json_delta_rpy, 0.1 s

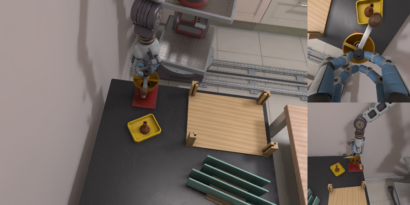R 813 -73 186, 0 0 -100, 60 -80 0, 20, tips 18 -18 147, 18 19 147, -18 6 143, -18 -7 143. Base. Camera 1398 95 929, -52 -11 -85, -29 96 6

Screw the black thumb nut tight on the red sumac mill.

{"arm": {"position": {"x": -0.7, "y": 3.4, "z": 0.1}, "rotation": {"roll": 0.0, "pitch": 0.0, "yaw": -12.7}, "grip": 0.04, "thumb": {"thumb_x": -0.2, "thumb_y": 1.1, "thumb_z": -1.2}, "index": {"index_x": 0.0, "index_y": -1.8, "index_z": -0.9}, "middle": {"middle_x": 0.0, "middle_y": -0.8, "middle_z": -0.9}, "ring": {"ring_x": 0.0, "ring_y": 2.0, "ring_z": -1.0}}}
